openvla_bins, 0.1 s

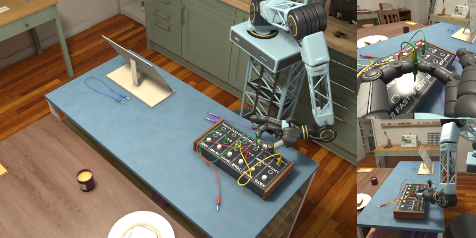R 338 82 1618, -97 13 19, 5 -70 71, 5, tips 0 -17 159, 30 95 176, 0 11 161, -30 94 176. Base. Camera 1325, 0 -71 -70

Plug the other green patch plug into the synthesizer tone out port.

129 129 128 129 119 130 0 128 128 129 128 128 128 128 128 129 128 128 128 128 128 128
